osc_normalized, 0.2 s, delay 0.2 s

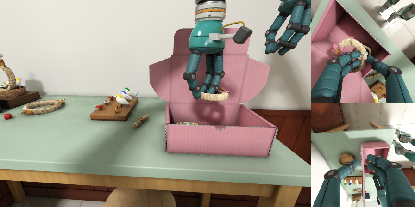R 633 -272 237, 0 25 -97, -100 0 0, 18, tips 0 -18 145, 12 17 146, -12 17 146. L 544 -75 137, 0 0 -100, -64 77 0, 12, tips 0 16 145, 12 -14 146, -12 -13 146. Base. Head 5 19. Camera 198 7 223, 94 8 -33, 8 -100 0

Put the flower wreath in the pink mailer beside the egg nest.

[0.000, 0.000, 0.000, 0.000, 0.000, 0.000, 0.70, 0.000, 0.000, 0.000, 0.000, 0.000, 0.000, 0.000, 0.000, 0.000, 0.003, -0.020, -0.001, -0.004, 0.007, -0.012, 1.00, 0.000, 0.000, 0.000, 0.000, 0.000, 0.000, 0.000, 0.000, 0.000, 0.000, 0.000, 0.000, 0.000, 0.000]
